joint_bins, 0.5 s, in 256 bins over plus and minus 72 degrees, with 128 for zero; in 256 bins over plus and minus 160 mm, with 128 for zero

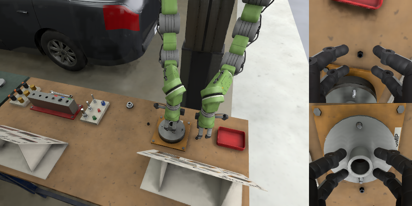R joints -16 26 -5 89 124 143 -39, 529 -67 77, 0 0 -100, -100 1 0, 41, tips 18 -28 147, 18 28 147, -18 28 146, -18 -28 146. L joints -15 9 27 70 51 -135 -105, 526 82 72, 0 0 -100, 99 17 0, 36, tips 18 26 147, 18 -26 147, -18 -26 146, -18 26 147. Torso joints 847. Base. Camera 1067 32 885, -61 -21 -76, -28 96 -4

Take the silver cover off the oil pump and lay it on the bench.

128 128 128 128 128 128 128 83 128 128 128 128 128 128 128 128 128 128 128 128 128 128 128 128 128 128 128 73 128 128 128 128 128 128 128 128 128 128 128 128 128 128 128 128
